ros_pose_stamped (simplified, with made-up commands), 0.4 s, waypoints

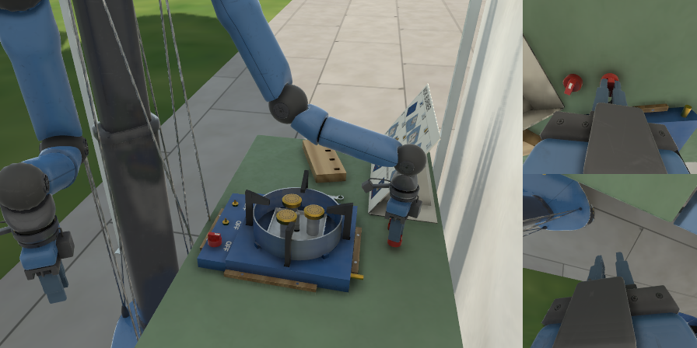R 328 -322 181, 0 0 -100, 94 -35 0, 24. L 503 445 41, 0 0 -100, 37 -93 0, 11. Base. Camera 1012 -354 768, -69 50 -52, 60 80 -1
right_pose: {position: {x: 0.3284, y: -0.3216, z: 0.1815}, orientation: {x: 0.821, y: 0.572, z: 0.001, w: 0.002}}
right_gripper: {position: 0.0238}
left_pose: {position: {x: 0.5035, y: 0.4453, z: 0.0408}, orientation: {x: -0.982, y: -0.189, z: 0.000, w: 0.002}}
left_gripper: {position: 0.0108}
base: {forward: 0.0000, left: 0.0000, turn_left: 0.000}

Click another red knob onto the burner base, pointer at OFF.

right_pose: {position: {x: 0.3280, y: -0.3219, z: 0.1816}, orientation: {x: 0.821, y: 0.572, z: 0.001, w: 0.002}}
left_pose: {position: {x: 0.4512, y: 0.4037, z: 0.0938}, orientation: {x: -1.000, y: -0.025, z: -0.001, w: -0.002}}
left_gripper: {position: 0.0000}
